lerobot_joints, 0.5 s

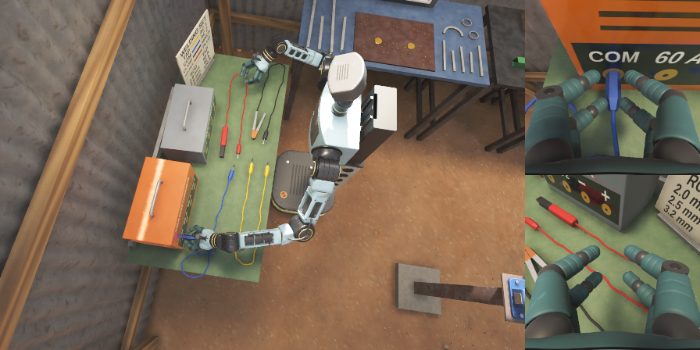R joints -10 43 20 132 72 -73 71, 452 -252 951, 61 52 -60, 65 -76 0, 26, tips 19 -21 131, 19 21 131, -19 21 131, -19 -21 131. L joints 4 47 18 85 61 -51 69, 571 543 879, 83 0 -56, 0 -100 0, 26, tips 19 21 131, 19 -22 131, -19 -13 129, -19 15 130. Torso joints 639. Base. Camera 308 641 2204, 0 -31 -95, -99 -14 5
{"right_j1.pos": -9.6, "right_j2.pos": 42.6, "right_j3.pos": 20.0, "right_j4.pos": 132.2, "right_j5.pos": 72.4, "right_j6.pos": -72.5, "right_j7.pos": 71.1, "right_grip.pos": 23, "right_thumb_x.pos": 18.6, "right_thumb_y.pos": -21.5, "right_thumb_z.pos": 131.2, "right_index_x.pos": 18.6, "right_index_y.pos": 20.8, "right_index_z.pos": 130.9, "right_middle_x.pos": -18.6, "right_middle_y.pos": 20.9, "right_middle_z.pos": 130.9, "right_ring_x.pos": -18.6, "right_ring_y.pos": -20.9, "right_ring_z.pos": 131.0, "left_j1.pos": 4.4, "left_j2.pos": 46.8, "left_j3.pos": 18.0, "left_j4.pos": 85.4, "left_j5.pos": 61.0, "left_j6.pos": -50.9, "left_j7.pos": 69.5, "left_grip.pos": 24, "left_thumb_x.pos": 18.6, "left_thumb_y.pos": 20.9, "left_thumb_z.pos": 131.0, "left_index_x.pos": 18.6, "left_index_y.pos": -21.6, "left_index_z.pos": 131.1, "left_middle_x.pos": -18.6, "left_middle_y.pos": -12.9, "left_middle_z.pos": 129.0, "left_ring_x.pos": -18.6, "left_ring_y.pos": 15.0, "left_ring_z.pos": 129.6, "t1.pos": 638.6, "forward.pos": 0.0, "left.pos": 0.0, "turn_left.pos": 0.0}

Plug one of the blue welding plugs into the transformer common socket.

{"right_j1.pos": -9.6, "right_j2.pos": 42.6, "right_j3.pos": 20.0, "right_j4.pos": 132.2, "right_j5.pos": 72.4, "right_j6.pos": -72.5, "right_j7.pos": 71.0, "right_grip.pos": 23, "right_thumb_x.pos": 18.6, "right_thumb_y.pos": -21.6, "right_thumb_z.pos": 131.2, "right_index_x.pos": 18.6, "right_index_y.pos": 21.1, "right_index_z.pos": 131.0, "right_middle_x.pos": -18.6, "right_middle_y.pos": 21.1, "right_middle_z.pos": 131.0, "right_ring_x.pos": -18.6, "right_ring_y.pos": -21.1, "right_ring_z.pos": 131.0, "left_j1.pos": 0.8, "left_j2.pos": 46.0, "left_j3.pos": 20.9, "left_j4.pos": 88.1, "left_j5.pos": 61.4, "left_j6.pos": -50.0, "left_j7.pos": 69.3, "left_grip.pos": 24, "left_thumb_x.pos": 18.6, "left_thumb_y.pos": 20.8, "left_thumb_z.pos": 131.1, "left_index_x.pos": 18.6, "left_index_y.pos": -21.7, "left_index_z.pos": 131.0, "left_middle_x.pos": -18.6, "left_middle_y.pos": 9.1, "left_middle_z.pos": 118.1, "left_ring_x.pos": -18.6, "left_ring_y.pos": -8.6, "left_ring_z.pos": 119.0, "t1.pos": 638.7, "forward.pos": 0.6, "left.pos": 0.1, "turn_left.pos": -0.2}
